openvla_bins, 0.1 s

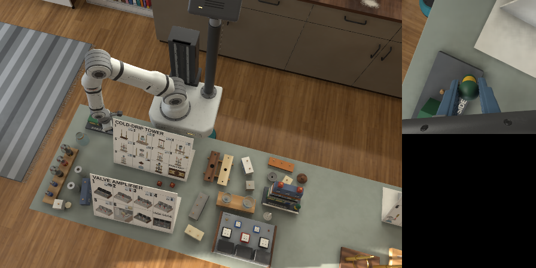R -491 -37 1793, 10 36 93, 27 89 -37, 26. Base. Camera 2474, 3 -40 -92

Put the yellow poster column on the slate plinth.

128 129 131 128 128 128 0 128 128 128
